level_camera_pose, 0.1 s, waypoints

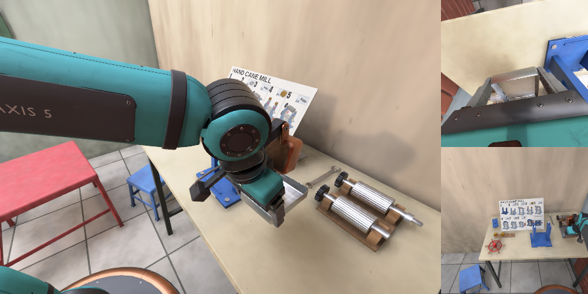R 73 321 281, 27 94 21, -61 0 79, 92. Camera 448, -1 54 84, 100 1 0
R518580320527594521439500579092

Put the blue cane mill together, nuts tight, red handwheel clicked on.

R514565329527594522437500578082
